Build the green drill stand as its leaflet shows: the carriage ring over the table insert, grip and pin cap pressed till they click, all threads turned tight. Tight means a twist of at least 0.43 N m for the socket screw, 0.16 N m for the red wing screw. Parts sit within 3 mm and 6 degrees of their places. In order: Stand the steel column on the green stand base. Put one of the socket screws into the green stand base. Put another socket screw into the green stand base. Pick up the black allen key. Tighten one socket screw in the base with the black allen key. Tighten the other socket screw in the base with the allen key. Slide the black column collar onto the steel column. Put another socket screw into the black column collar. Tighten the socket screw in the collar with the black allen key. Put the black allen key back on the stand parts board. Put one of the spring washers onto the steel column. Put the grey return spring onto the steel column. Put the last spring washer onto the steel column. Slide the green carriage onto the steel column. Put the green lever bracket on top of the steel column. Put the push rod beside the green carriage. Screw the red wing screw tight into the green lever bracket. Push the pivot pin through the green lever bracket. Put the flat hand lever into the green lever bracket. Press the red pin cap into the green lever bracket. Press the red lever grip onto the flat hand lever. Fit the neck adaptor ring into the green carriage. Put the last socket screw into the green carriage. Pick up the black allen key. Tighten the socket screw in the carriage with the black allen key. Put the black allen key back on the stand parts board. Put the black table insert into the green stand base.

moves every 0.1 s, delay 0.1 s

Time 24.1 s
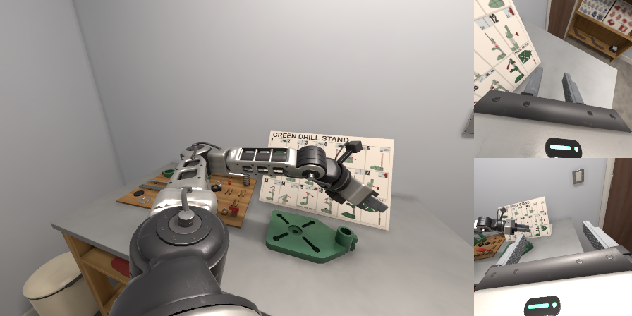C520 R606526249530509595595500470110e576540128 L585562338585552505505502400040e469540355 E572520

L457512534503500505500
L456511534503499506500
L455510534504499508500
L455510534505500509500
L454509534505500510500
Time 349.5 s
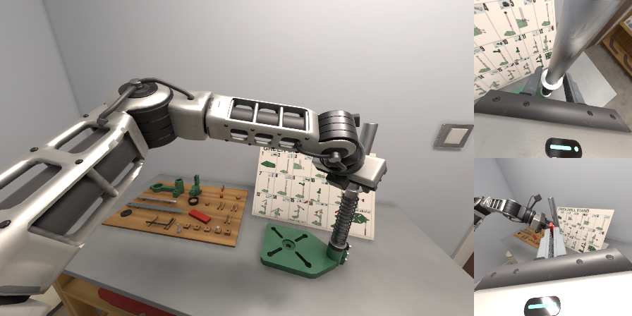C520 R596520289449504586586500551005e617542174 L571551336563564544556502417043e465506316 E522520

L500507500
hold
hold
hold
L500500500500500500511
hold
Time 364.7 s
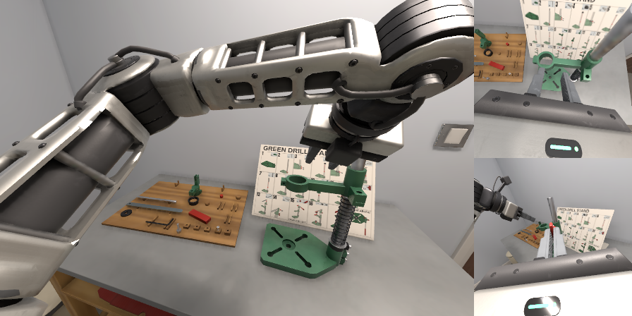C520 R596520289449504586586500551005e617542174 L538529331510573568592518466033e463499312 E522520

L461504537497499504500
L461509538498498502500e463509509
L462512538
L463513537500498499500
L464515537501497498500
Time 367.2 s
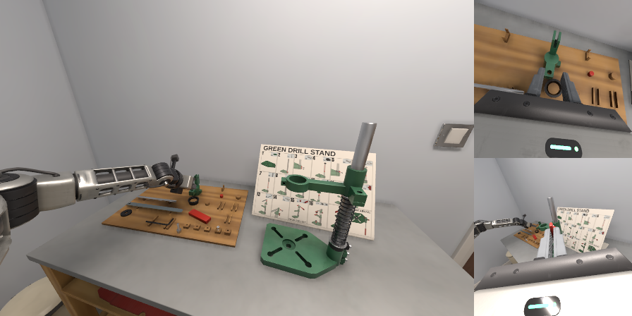C520 R596520289449504586586500551005e617542174 L447592407516564575598500479033e399540307 E522520

L498502501
L499501501500499500500
hold
hold
hold
L502509505500500500503
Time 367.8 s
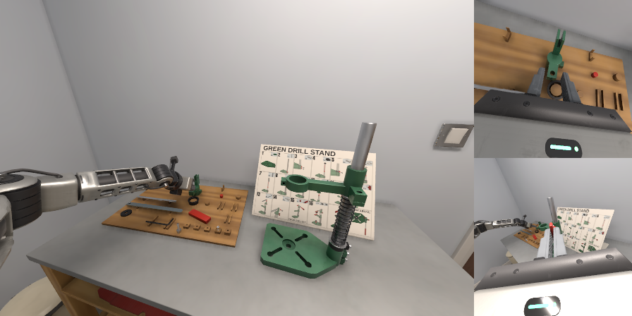C520 R596520289449504586586500551005e617542175 L446593408515564575598500480033e399541308 E522520

L503518511499499500500
L503520512
L502516510
L501513508
L501511507
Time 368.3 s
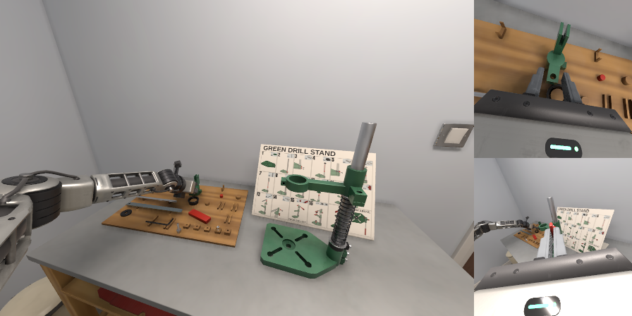C520 R596520289449504586586500551005e617542175 L447601413514565575598500481036e405544312 E522520

L501506504
hold
L500500500
hold
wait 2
L500500500500500500464
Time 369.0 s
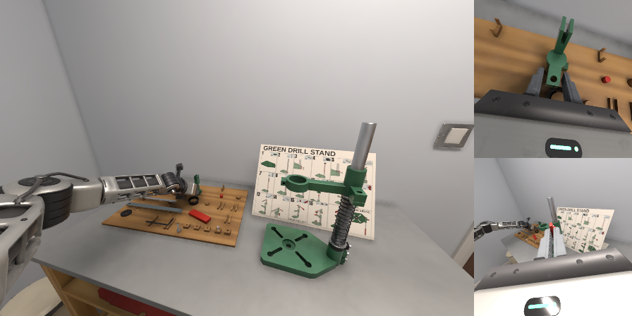C520 R596520289449504586586500551005e617542175 L448603414514565575598500481036e407545313 E522520

hold
hold
hold
L500494500
L500484500
L503476499501502499500
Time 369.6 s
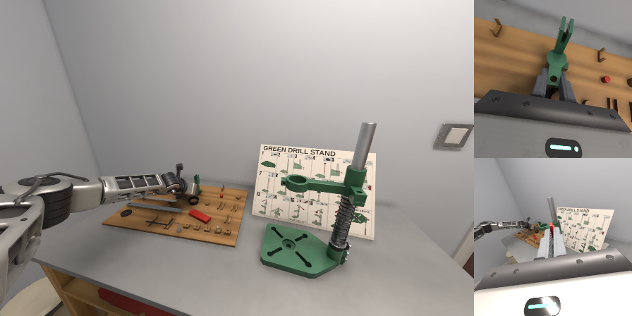C520 R596520289449504586586500551005e617542174 L448602414514565575598500481022e406544313 E522520

L508474496501505499500
L519475490501507499500
L531474483501509498500e494489496
L539472479501510498500e496489496
L541470477501510498500e498490498
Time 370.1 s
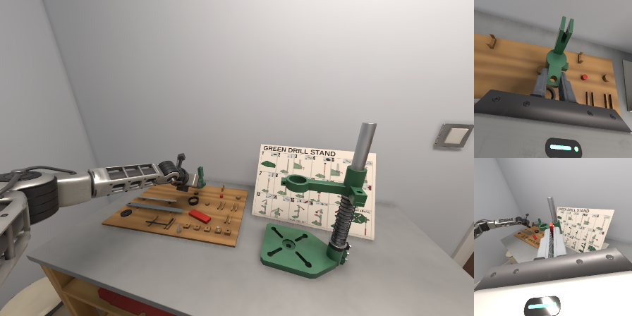C521 R596520289449504586586500551005e617542174 L455590410523564573596499472022e403540311 E522520

L541471476501508498500e500493500
L541469477501507498500e503492502
L541468477500506498500e505489503
L540468477500505499500e508489505
L539467477501504499500e510489506
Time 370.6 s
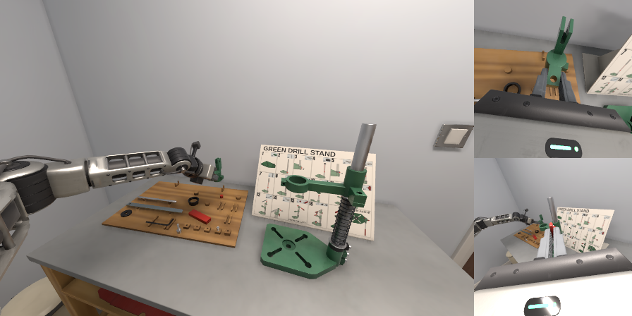C520 R596520289449504586586500551005e617542174 L479572396536562570590496457022e405534312 E522520

L537466477e513486507
L536466476500502500500
L536466476500502500500
L536466476500502499500
L536465476
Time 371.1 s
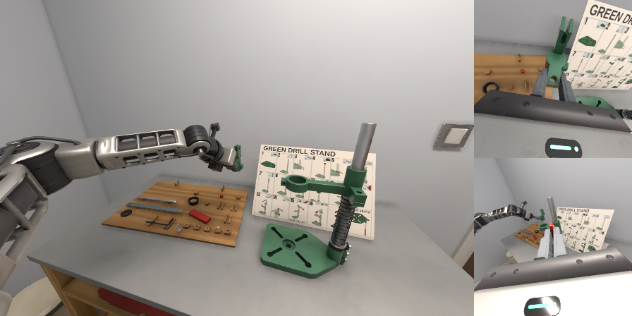C520 R596520289449504586586500551005e617542174 L499554383539562568588496453022e414526316 E522520

L536465475500501500500e524478506
L535466475500501500500e526477505
L535466476501501500500e527479504
L535466476501502499500e529478502
L536466475
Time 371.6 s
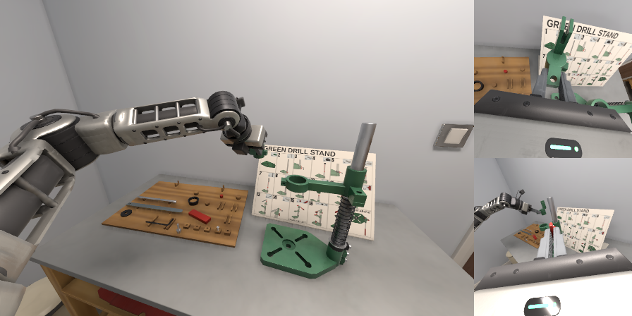C520 R596520290449504586586500551005e617542174 L517537371540561568588496452022e425517318 E522520

L535466475
L536466474
L536466474501501500500
L535467474
L535468474500500500500
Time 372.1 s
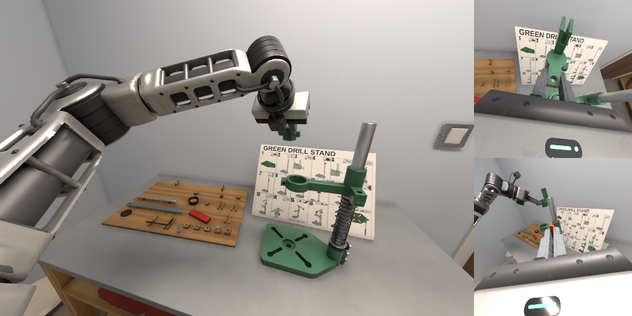C520 R596520289449504586586500551005e617542174 L536519357542561567587495450022e443504317 E522520

L536470472500498500500
L536473470500497501500
L536478467500496501500e545479474
L537482466500493501500
L534489469500491502500
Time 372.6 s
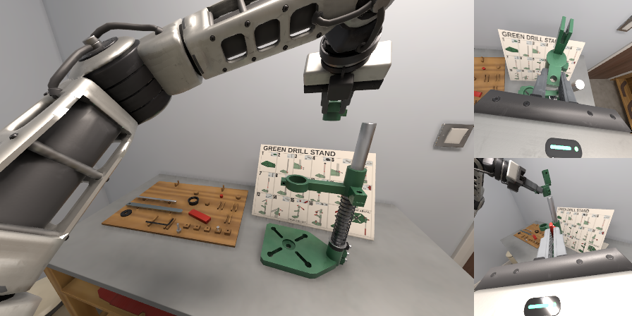C520 R596520290449504586586500551005e617542174 L555504341538562568589496454022e466493307 E522520

L528499473500489503500
L518504481500490503500
L509503490
L502500498500499500500
L500499500
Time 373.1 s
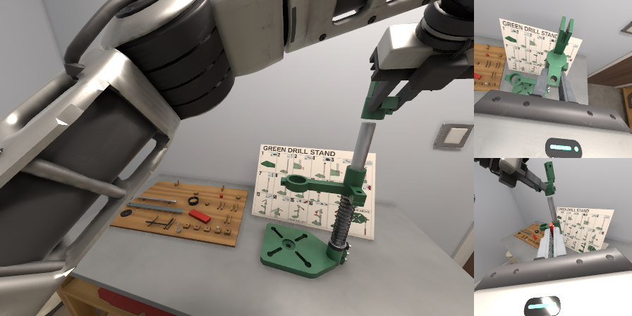C520 R596520290449504586586500551005e617542175 L568503329524564573595500469022e486491293 E522520

hold
L501500499500499500500
hold
hold
hold
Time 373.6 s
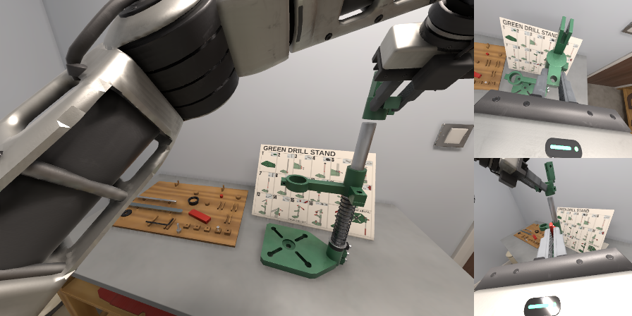C520 R596520289449504586586500551005e617542174 L568503329523565573595500470022e487491292 E522520

hold
L497499500
L495500501
L496499501
hold
hold
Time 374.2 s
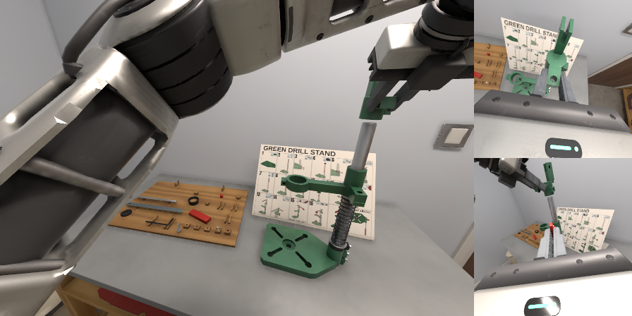C520 R596520289449504586586500551005e617542174 L567503329523565573595500470022e486491293 E522520

L500500499
hold
hold
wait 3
L500501500500500499500
L500504500
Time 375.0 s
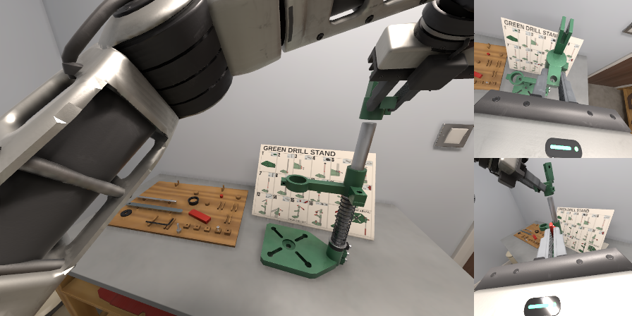C520 R596520289449504586586500551005e617542174 L567503329524565573595500470022e485491293 E522520

L500505500500499499500
L500506500
L500506499
L500505500
hold
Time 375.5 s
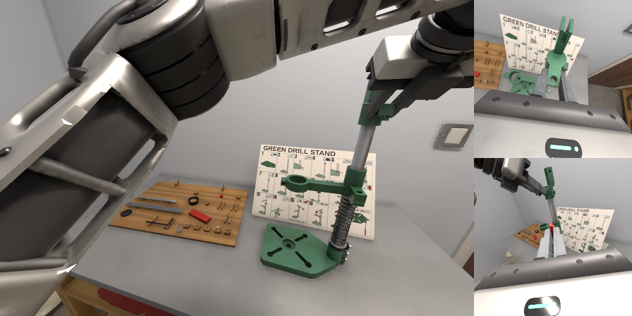C520 R596520289449504586586500551005e617542174 L567506329523565573596499470022e485491294 E522520

L500501500
hold
hold
L500508500
L500516499
L500517500
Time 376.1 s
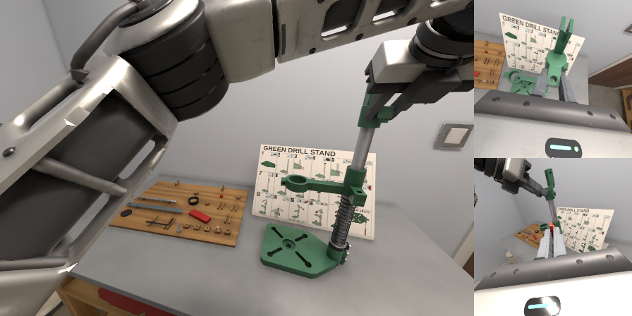C520 R596520289449504586586500551005e617542175 L567508329523565573596499470022e484492296 E522520

L500512500
hold
hold
hold
hold
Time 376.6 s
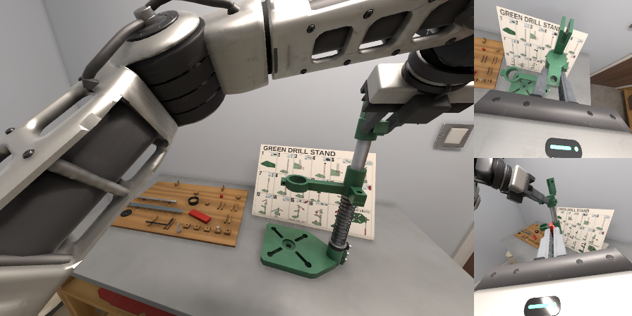C520 R596520289449504586586500551005e617542174 L567513329523565573596499470022e484493298 E522520

L500500500500500500511
hold
hold
hold
L500499498
L497492491
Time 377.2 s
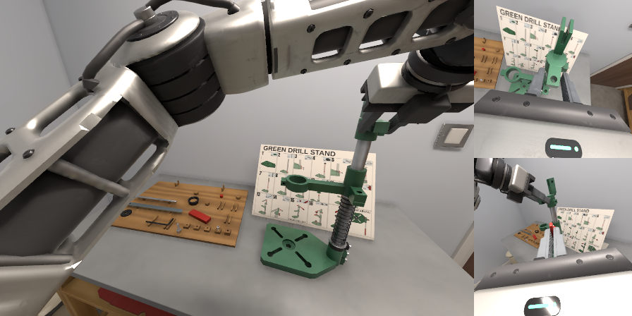C520 R596520289449504586586500551005e617542174 L567513329523565573596499470033e484493298 E522520

L493485482500501500500
L488484477499504502500
L483490476498507505500
L473506485498511507500
L464522496497513509500
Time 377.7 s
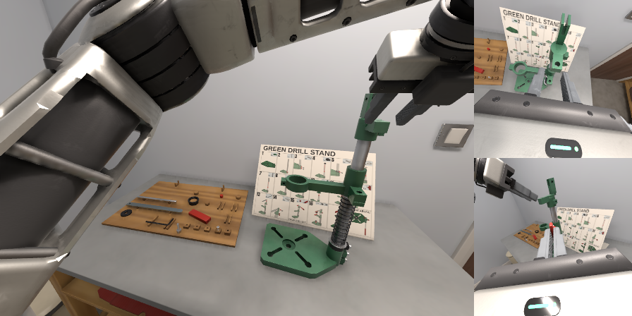C520 R596520289449504586586500551005e617542175 L560508319526567570593503463033e479489296 E522520

L459529508497513509500
L458528515498512508500
L458526520498512507500
L459524523498511507500
L459524524498511507500
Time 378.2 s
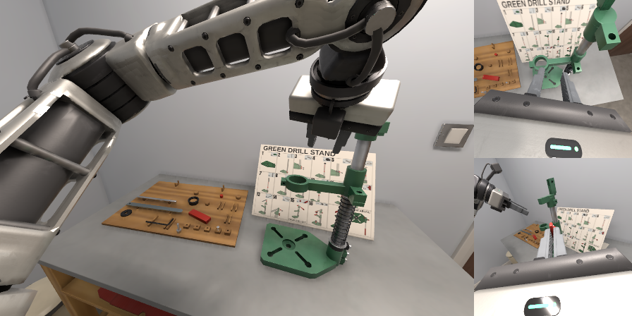C520 R596520289449504586586500551005e617542174 L536523327532574560579514441033e451497312 E522520

L460524524498511507500
L459523525498511507500
L459523525499511507500e456522503
L460523525499511508500e458521499
L460523525499511508500e462523497
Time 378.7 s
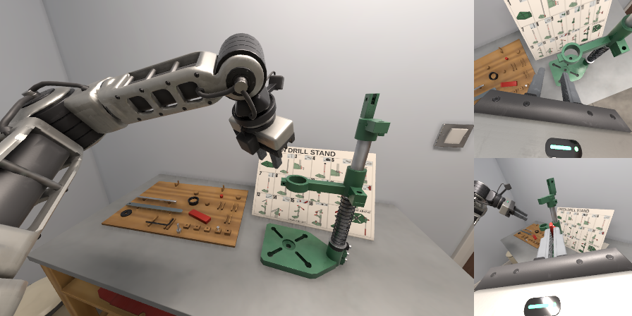C520 R596520289449504586586500551005e617542174 L517535339533579552564521426033e431508316 E522520

L460524525499511508500e465524495
L460524525499511508500e467521492
L461524526499511508500
L461524526499510508500
L460524526499510508500
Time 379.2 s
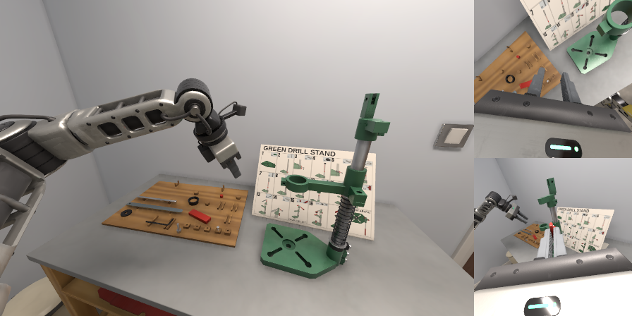C520 R596520289449504586586500551005e617542175 L495548353531584544544528415033e412520313 E522520

L460524526499510508500
L460524527499510509500
L461524527499509509500
L461524527499509508500
L460525526499509508500
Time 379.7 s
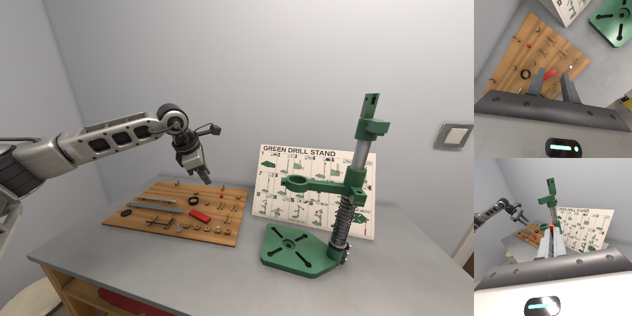C520 R596520289449504586586500551005e617542174 L474561367525590536523531408033e402528309 E522520

L460525526499508508500e494506496
L461525526498508508500e498504499
L462525527498508508500e502503502
L462527526498508508500
L462527526498508508500
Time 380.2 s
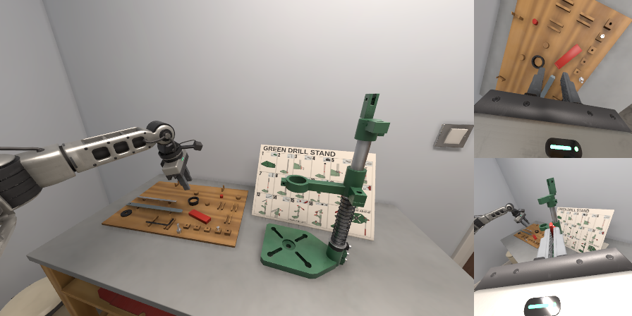C520 R596520289449504586586500551005e617542174 L453575382517594530504529404033e400532308 E522520

L462528526498508507500
L464529526498508507500
L466530525498508508500
L471528521497507508500
L478525516497506506500
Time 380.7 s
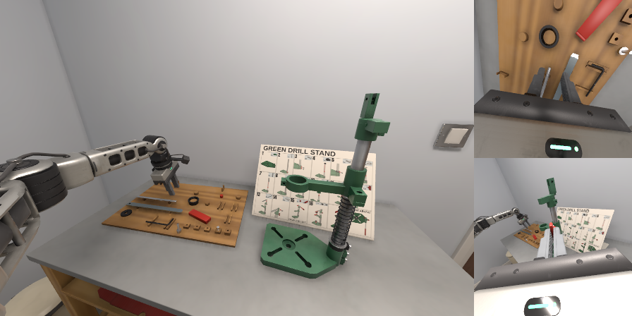C520 R596520289449504586586500551005e617542174 L433590395508597523486524404033e406536313 E522520

L488516510499504504500
L496507505500502502500
L499501502
hold
hold
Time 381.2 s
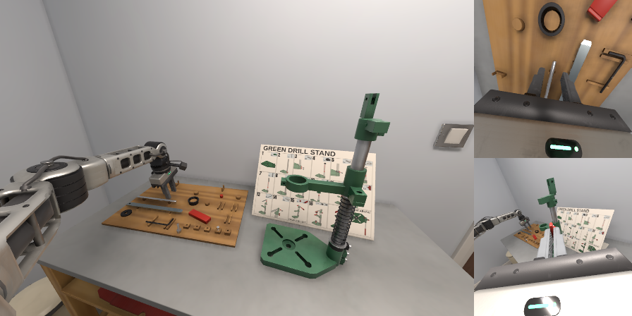C520 R596520289449504586586500551005e617542174 L428596399504598520480521404033e413539317 E522520

L500511502500500501492
L501521504
L501523505500500500500
L501519504
L500515503
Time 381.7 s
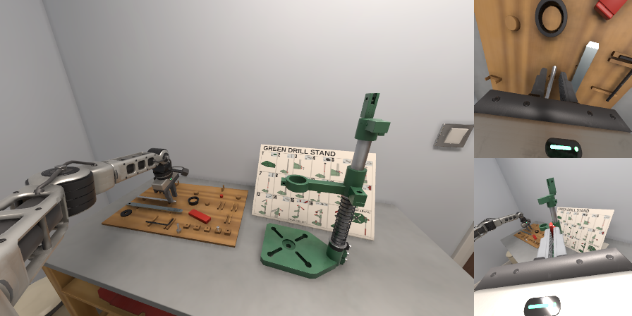C520 R596520289449504586586500551005e617542174 L428604401504598520480521404025e415542318 E522520

L501513503
L501508502
hold
hold
hold
L500500500500500500475
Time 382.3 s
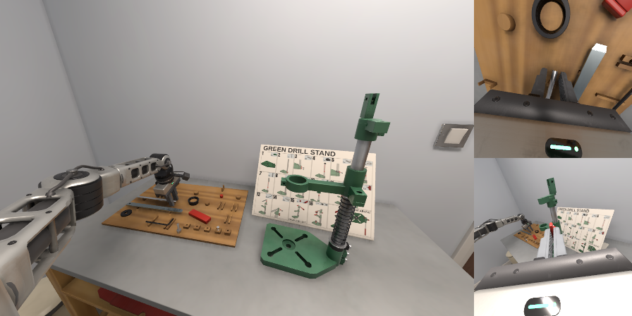C520 R596520289449504586586500551005e617542175 L429608402504598520480521404025e418544319 E522520

hold
hold
hold
L500494500
L500484500
L504475499500501497500
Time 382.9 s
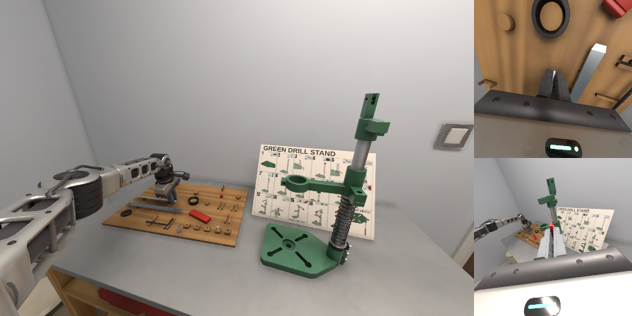C520 R596520289449504586586500551005e617542174 L429608401504598520480521404009e418544319 E522520

L512472497498501491500
L523470495497502486500
L533467491496503483500
L539464487496503483500
L542463485496502483500
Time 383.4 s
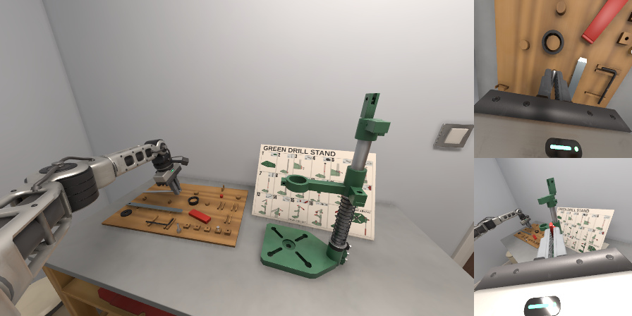C520 R596520289449504586586500551005e617542174 L438592399523596516481521404009e416539319 E522520

L543462483496502484500
L542463482496502485500
L541462480497502487500e493490495
L539463479497502488500
L537462478497501489500
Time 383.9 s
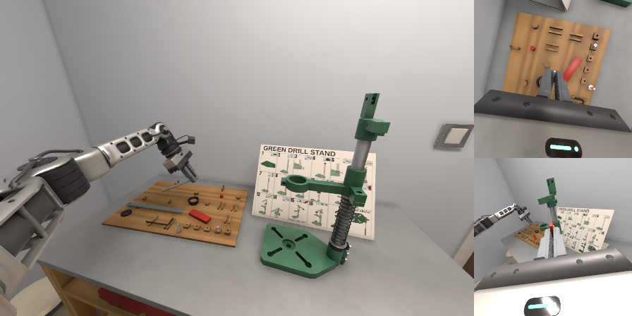C520 R596520289449504586586500551005e617542174 L463570389552585508484519403009e412534316 E522520

L537462477497501490500
L536461476498501491500
L533461475498501492500
L532460474498501492500
L532460474498501493500
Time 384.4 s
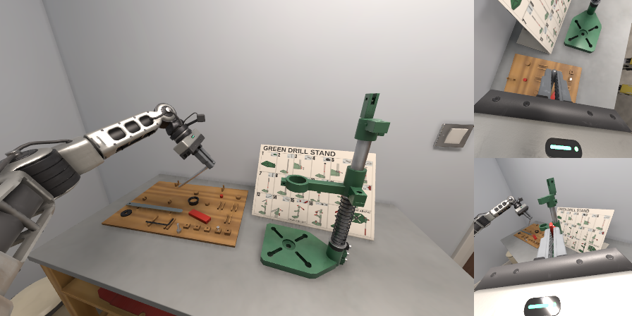C520 R596520289449504586586500551005e617542174 L480552377565576504485517403009e410531315 E522520

L532460474498501493500
L532460474498502493500e506487501
L532461474498502492500e507485501
L532460474497501492500e509487502
L532460474497501492500
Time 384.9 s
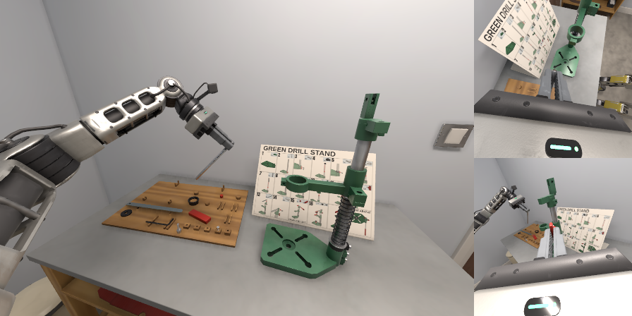C520 R596520289449504586586500551005e617542175 L499528361575566499486515402009e414524315 E522520

L532460474498501491500
L532460474497501490500
L532459474497501489500
L533460474497501489500
L533459474496501488500
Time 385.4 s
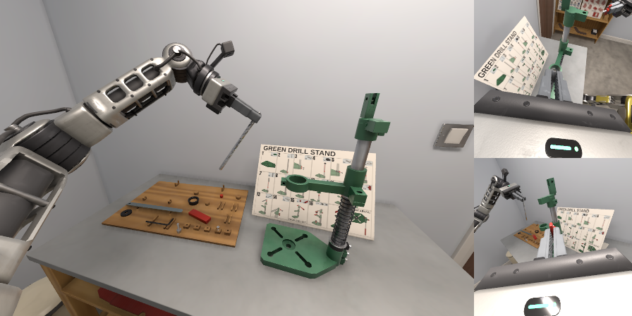C520 R596520289449504586586500551005e617542175 L515509349585553494486512402009e419520317 E522520

L533459475496501488500
L533459476496501487500e516486501
L535459478495500486500e519488502
L536459481495500487500e523489502
L538460484496500487500e528488502
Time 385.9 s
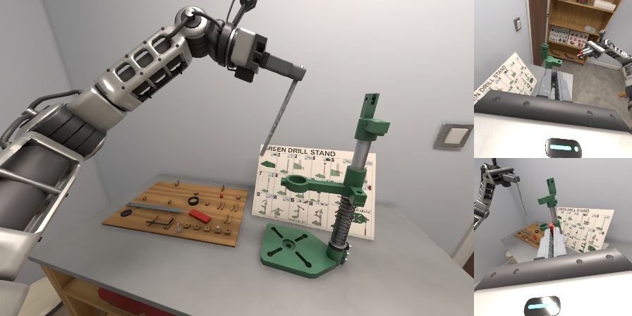C520 R596520290449504586586500551005e617542175 L533487335594531490487507401009e428513318 E522520

L539461485496500487500e530487500
L541463487496500488500
L543464489496499489500
L542472491497498491500
L537483494497498492500
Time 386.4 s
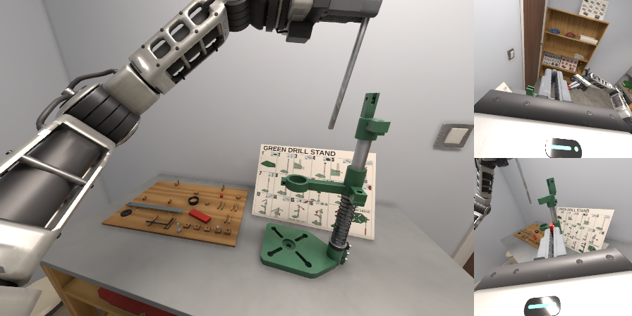C520 R596520289449504586586500551005e617542174 L555466327599509488488502401009e446506318 E522520

L526491497498499493500
L513497500
L504498500
hold
hold
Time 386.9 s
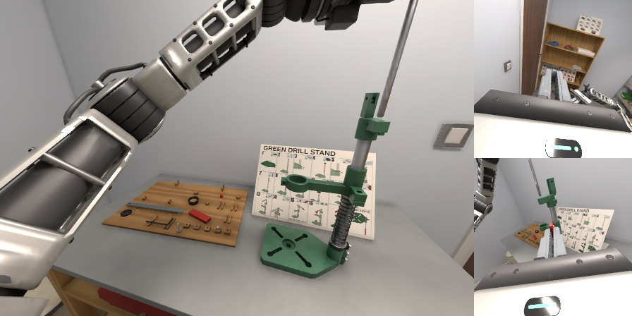C520 R596520289449504586586500551005e617542175 L567461326599500489489500401009e457504316 E522520

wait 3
L500500500
hold
hold
L501502500499500499500
L501504500
L501505500
L500506500
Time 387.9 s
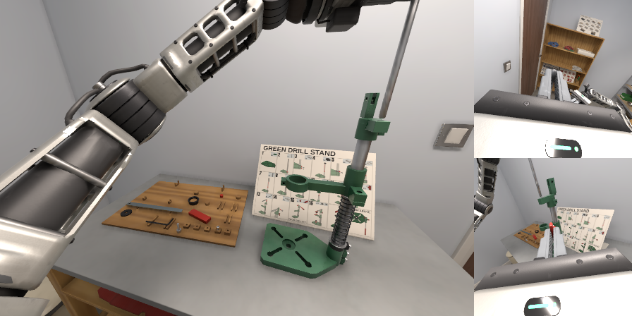C520 R596520289449504586586500551005e617542175 L567461326599499489489499401009e456505317 E522520

L500506500
L500506500
hold
hold
hold
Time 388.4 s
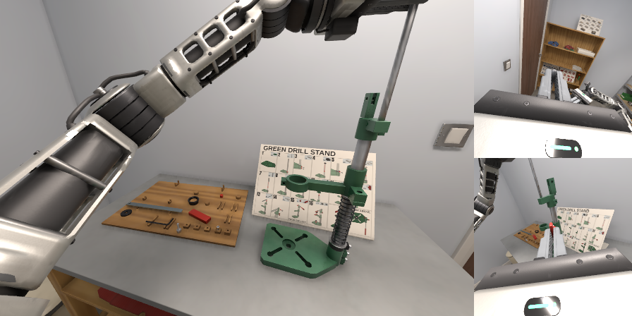C520 R596520289449504586586500551005e617542174 L567464326599499489489499401009e455507318 E522520

L500516500
L500533500
L500541501
L500540499
L501540499
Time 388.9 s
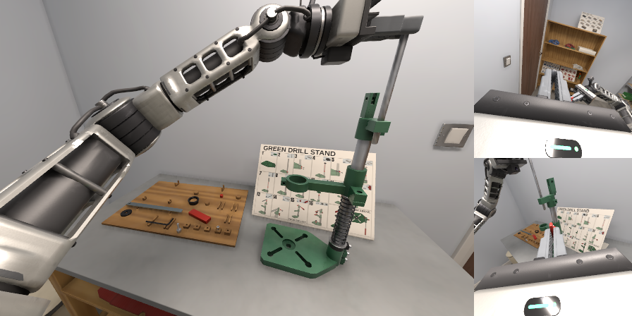C520 R596520289449504586586500551005e617542174 L567478326599499490490499401009e450515322 E522520

L501539499
L500538500
L500535500
L500522500
L501509499
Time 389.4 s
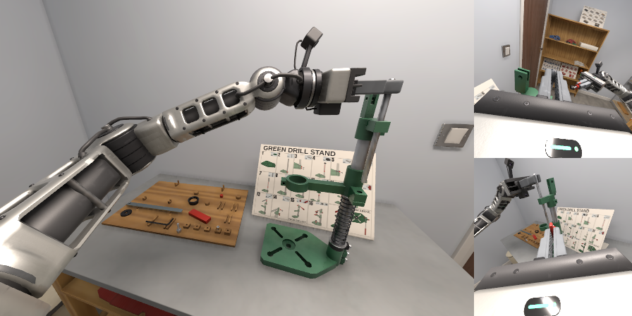C520 R596520289449504586586500551005e617542175 L568496326599499490490499401009e446523324 E522520

L500502499
hold
hold
hold
hold
L500502500500500501500
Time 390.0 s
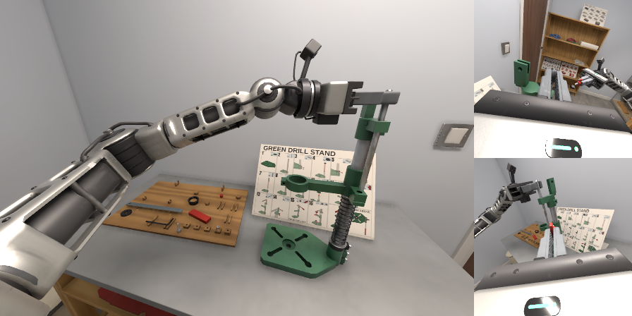C520 R596520289449504586586500551005e617542175 L568499325599499489489499401009e445524324 E522520

L501505500
L501507500
L500509500
L499510500
L500511500
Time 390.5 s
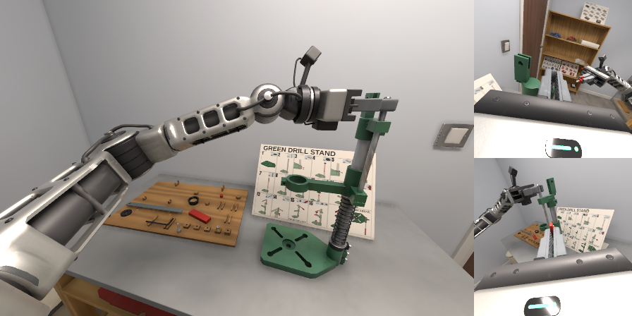C520 R596520289449504586586500551005e617542175 L568502325599500489489500401009e445526325 E522520

L500507500
L500502500
hold
hold
L500500500500500500511
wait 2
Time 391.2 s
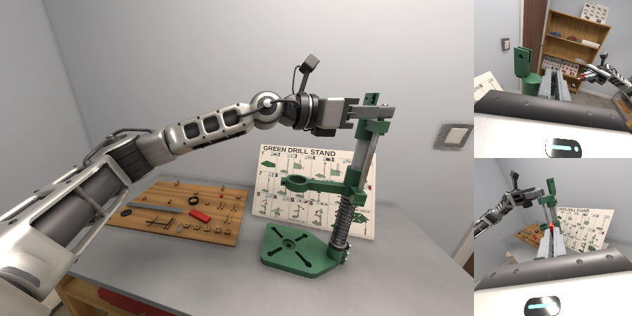C520 R596520289449504586586500551005e617542175 L568505326599500489489499401017e445527325 E522520

hold
L494500500
L482500501
L472501503500499500500
L468503504
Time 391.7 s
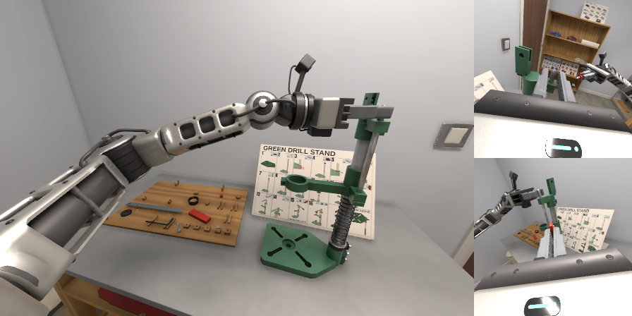C520 R596520289449504586586500551005e617542175 L564505326599500490490499401020e441528325 E522520

L465508504500498501500
L460515503500498501500e458507490
L456520503500498501500e455514487
L455523503500497501500e458522485
L456525503500497501500e458522481
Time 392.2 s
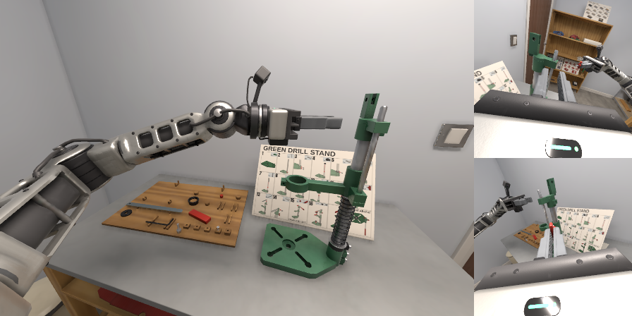C520 R596520289449504586586500551005e617542174 L542512328600501494494499400020e417535319 E522520

L457525503501498501500
L457525503500498501500
L457525504500498501500
L456525503500498501500
L456525503500498501500
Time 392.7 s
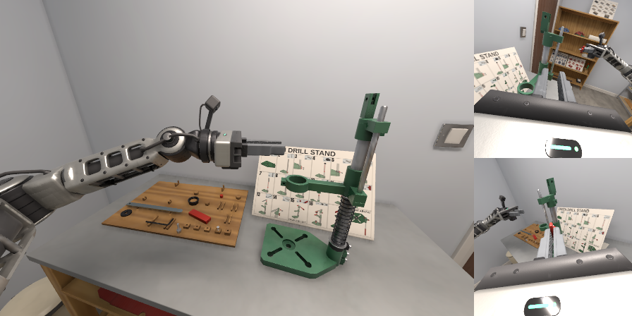C520 R596520289449504586586500551005e617542174 L520524330600502499499499400020e400544308 E522520

L459524503500497501500
L463521503
L474514502501499500500
L488506502
hold
